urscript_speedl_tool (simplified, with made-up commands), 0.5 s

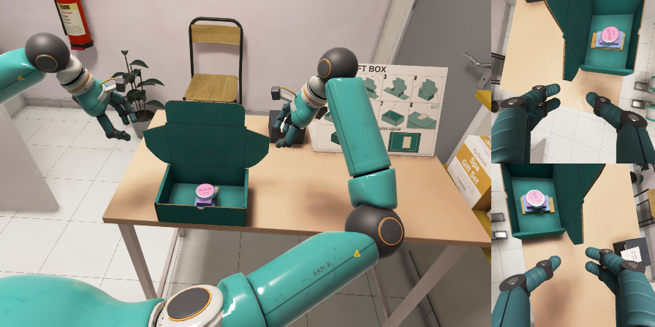R 105 442 618, -32 89 32, 16 -29 95, 34, tips 0 -26 145, 12 25 146, -12 25 146. L -281 445 636, 35 89 28, 8 27 -96, 36, tips 0 27 146, 12 -26 146, -12 -26 147. Base. Camera 667, 2 66 75, 100 -4 0

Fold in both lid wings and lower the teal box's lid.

right: speedl(in_tool([0.046, 0.023, 0.071, -0.03, 0.08, -0.27]), a=5)
right: rq_move(205)
right: set_thumb([0.000, 0.010, 0.000])
right: set_index([0.000, -0.011, -0.002])
right: set_middle([0.000, -0.013, -0.001])
left: speedl(in_tool([0.045, -0.025, 0.072, 0.03, 0.08, 0.29]), a=5)
left: rq_move(206)
left: set_thumb([0.000, -0.014, 0.000])
left: set_index([0.000, 0.013, 0.000])
left: set_middle([0.000, 0.012, 0.000])
set_base([0.000, 0.000, 0.000])
